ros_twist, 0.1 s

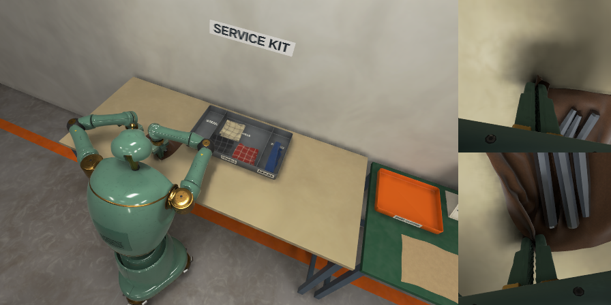R 426 66 24, -2 -1 -100, 95 -32 -2, 5. L 456 250 20, 0 0 -100, 98 -21 0, 2. Base. Camera -352 -580 1287, 60 17 -78, 36 -93 7

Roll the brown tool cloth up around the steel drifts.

right_twist: {linear: {x: -0.035, y: 0.004, z: 0.045}, angular: {x: 0.00, y: 0.00, z: 0.00}}
right_gripper: {position: 0.006}
left_twist: {linear: {x: -0.007, y: 0.008, z: 0.051}, angular: {x: -0.02, y: 0.01, z: -0.23}}
left_gripper: {position: 0.000}
cmd_vel: {linear: {x: 0.000, y: 0.000}, angular: {z: 0.00}}
